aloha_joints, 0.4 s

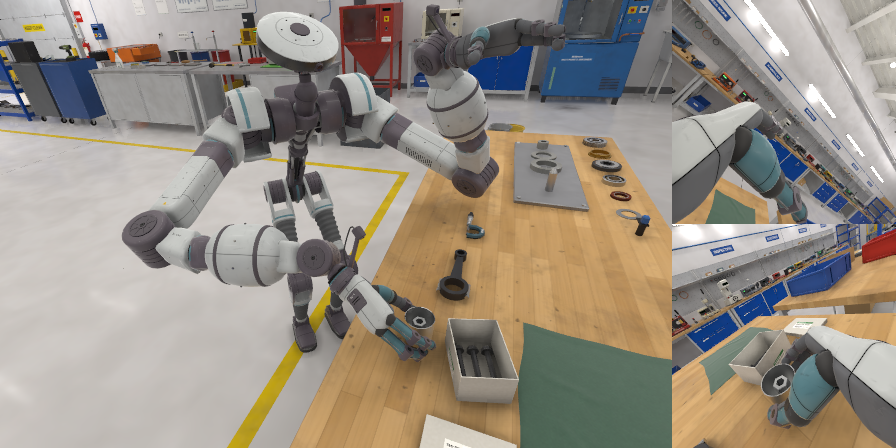R joints 97 44 -72 102 -145 40 -71, 873 -27 39, 25 77 -59, 95 -31 0, 75, tips 22 12 153, 30 108 155, 6 107 155. L joints 93 31 -16 129 8 -91 107, 746 229 532, 88 -46 -7, -47 -86 -22, 119, tips 21 13 152, 30 -130 154, 6 -130 154. Torso joints 348. Camera 1308 -348 622, -80 29 -52, 37 93 -6
[1.624, 0.542, -0.272, 2.252, 0.136, -1.583, 1.874, 1.00, 0.021, 0.013, 0.152, 0.030, -0.130, 0.154, 0.006, -0.130, 0.154, 1.693, 0.762, -1.261, 1.787, -2.536, 0.701, -1.231, 0.63, 0.022, 0.012, 0.153, 0.030, 0.108, 0.155, 0.006, 0.107, 0.155, 0.348]

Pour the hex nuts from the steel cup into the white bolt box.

[1.625, 0.542, -0.273, 2.252, 0.136, -1.583, 1.874, 1.00, 0.021, 0.013, 0.152, 0.030, -0.130, 0.154, 0.006, -0.130, 0.154, 1.693, 0.763, -1.260, 1.787, -2.536, 0.702, -1.231, 0.46, 0.022, 0.022, 0.153, 0.030, 0.094, 0.155, 0.006, 0.094, 0.155, 0.348]
